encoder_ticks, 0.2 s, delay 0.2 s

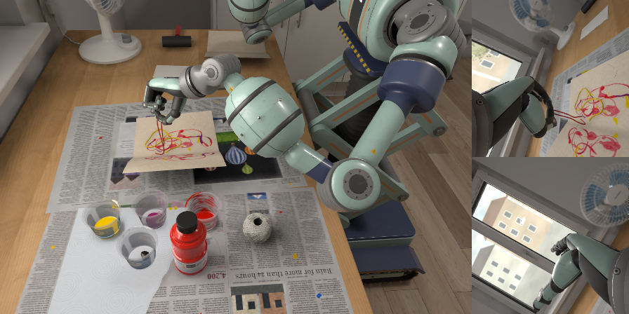R joints 50 12 -39 124 -8 -66 132, 573 21 1134, 54 82 17, 83 -55 5, 96, tips 15 -12 123, 21 106 124, 4 106 125, -13 107 122. L joints 44 44 -33 111 46 -68 -13, 619 221 855, 45 18 -88, -64 75 -18, 0, tips 19 -40 107, 21 -50 108, 6 -45 63, -10 -44 55. Torso joints 258. Camera 506 858 1358, -8 -71 -70, -100 8 3
2620,2188,1602,3464,1963,1298,3553,96,15,-12,123,21,106,124,4,106,125,-13,107,122,2553,2545,1672,3315,2566,1274,1903,0,19,-40,107,21,-50,108,6,-45,63,-10,-44,55,258

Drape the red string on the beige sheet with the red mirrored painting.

2620,2188,1602,3464,1963,1299,3553,96,15,-12,123,21,106,124,4,106,125,-13,107,122,2444,2558,1661,3355,2489,1343,1935,0,18,-48,102,21,-42,103,6,-45,63,-10,-44,55,258
